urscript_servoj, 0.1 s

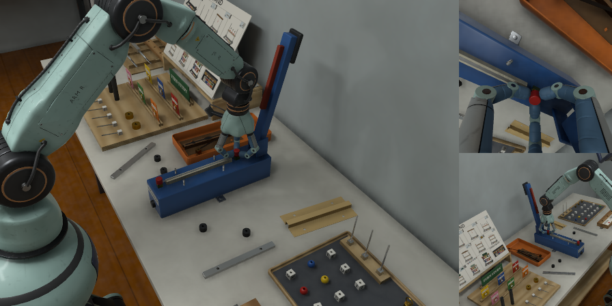R joints -7 33 95 -1 44 7, 511 64 91, 0 1 -100, 100 0 0, 17, tips 0 -17 132, 14 8 132, -14 7 132. Torso joints 268. Base. Camera 13 -769 863, 39 68 -62, 87 -49 0
servoj([-0.1160, 0.5841, 1.6536, -0.0105, 0.7612, 0.1234])
rq_move(225)
set_thumb([0.000, -0.017, 0.132])
set_index([0.014, 0.008, 0.132])
set_middle([-0.014, 0.007, 0.132])
set_torso([0.268])
set_base([0.000, 0.000, 0.0000])

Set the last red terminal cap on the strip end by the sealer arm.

servoj([-0.1160, 0.5702, 1.6512, -0.0105, 0.7771, 0.1234])
rq_move(215)
set_thumb([0.000, -0.019, 0.132])
set_index([0.016, 0.009, 0.131])
set_middle([-0.017, 0.009, 0.132])
